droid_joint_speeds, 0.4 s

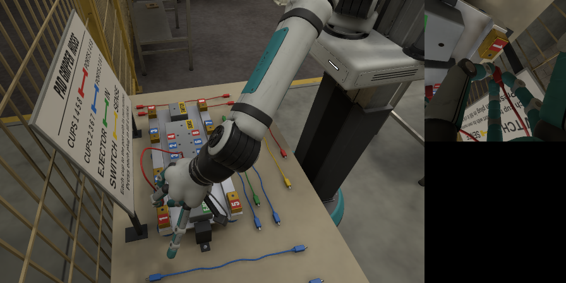R joints -41 61 65 -44 46 91, 707 397 146, 53 -21 -82, 78 -28 57, 16, tips 0 -14 147, 112 -37 129, 12 12 147, -11 12 147, -113 -37 129. Torso joints 806. Base. Camera 678 719 668, -16 -67 -73, -97 23 1

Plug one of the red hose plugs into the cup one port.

[0.00, 0.02, -0.02, -0.01, -0.01, 0.01, 0.90, 0.000, 0.000, 0.000, 0.000, 0.000, 0.000, -0.004, -0.002, -0.005, 0.005, -0.002, -0.003, 0.000, 0.000, 0.000, 0.000, 0.000, 0.000, 0.000]
